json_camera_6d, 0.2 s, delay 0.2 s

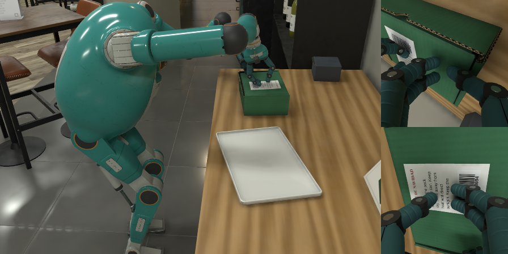R 282 -183 1497, 33 82 46, -94 27 19, 17, tips 0 -18 145, 12 16 146, -12 16 146. L 239 -235 1594, 45 89 -6, 3 5 100, 7, tips 0 11 144, 12 -14 147, -12 -13 146. Base. Camera 1487, -3 -86 -50
{"right": {"position": [0.282, -0.183, 1.497], "rotation": [-0.029, 0.497, -0.867, -0.944, 0.271, 0.187], "gripper": 0.017, "thumb": [0.000, -0.018, 0.145], "index": [0.012, 0.016, 0.146], "middle": [-0.012, 0.016, 0.146]}, "left": {"position": [0.239, -0.235, 1.594], "rotation": [-0.895, 0.447, 0.003, 0.027, 0.048, 0.998], "gripper": 0.007, "thumb": [0.000, 0.011, 0.144], "index": [0.012, -0.014, 0.147], "middle": [-0.012, -0.013, 0.146]}, "base": [0.000, 0.000, 0.000]}

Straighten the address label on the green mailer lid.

{"right": {"position": [0.255, -0.173, 1.500], "rotation": [-0.028, 0.490, -0.871, -0.949, 0.262, 0.177], "gripper": 0.034, "thumb": [0.000, -0.019, 0.146], "index": [0.012, 0.029, 0.150], "middle": [-0.012, 0.034, 0.150]}, "left": {"position": [0.240, -0.228, 1.597], "rotation": [-0.898, 0.439, -0.003, 0.019, 0.045, 0.999], "gripper": 0.026, "thumb": [0.000, 0.029, 0.150], "index": [0.012, -0.013, 0.147], "middle": [-0.012, -0.013, 0.146]}, "base": [0.000, 0.000, 0.000]}
